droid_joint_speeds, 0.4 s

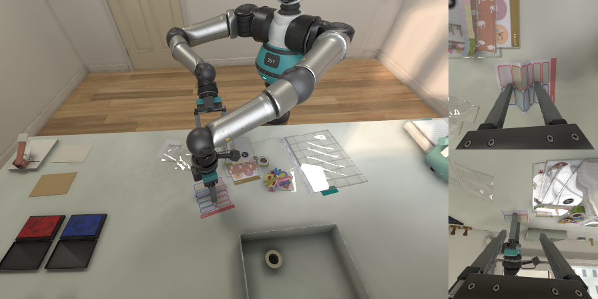R joints 81 40 -92 118 -135 40 -134, 456 55 106, 51 63 -58, -77 64 1, 73. L joints 92 13 -116 39 111 -76 -4, 561 142 13, 0 0 -100, 45 89 0, 47. Torso joints 100. Camera 747 420 584, -45 -49 -75, -70 72 -5

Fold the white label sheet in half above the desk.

[0.00, 0.00, 0.00, 0.00, 0.00, 0.00, 0.00, 0.09, 0.04, 0.02, 0.01, 0.07, -0.01, -0.01, 0.03, 0.56, 0.000]
